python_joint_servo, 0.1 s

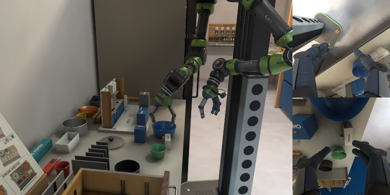R joints -59 17 71 -36 -62 -96, 409 249 117, 5 28 -96, -99 16 0, 55, tips 0 -37 146, 12 35 146, -12 35 147. L joints -50 -54 132 -41 -74 -91, 173 221 150, 0 0 -100, 87 49 0, 65, tips 0 42 145, 12 -40 146, -12 -41 147. Torso joints 838. Base. Camera 597 1382 640, -9 -94 -32, -100 10 0
right.servo_j([-1.034, 0.292, 1.241, -0.629, -1.082, -1.669])
right.gripper.move(0.055)
right.move_thumb(0.000, -0.037, 0.146)
right.move_index(0.012, 0.035, 0.146)
right.move_middle(-0.012, 0.035, 0.147)
left.servo_j([-0.871, -0.940, 2.311, -0.717, -1.299, -1.585])
left.gripper.move(0.065)
left.move_thumb(0.000, 0.042, 0.145)
left.move_index(0.012, -0.040, 0.146)
left.move_middle(-0.012, -0.041, 0.147)
torso.move(0.838)
base.move(0.000, 0.000, 0.000)

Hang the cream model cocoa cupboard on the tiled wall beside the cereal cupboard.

right.servo_j([-1.074, 0.300, 1.154, -0.663, -1.026, -1.567])
right.move_index(0.012, 0.036, 0.146)
right.move_middle(-0.012, 0.036, 0.147)
left.move_index(0.012, -0.040, 0.147)
left.move_middle(-0.012, -0.040, 0.146)
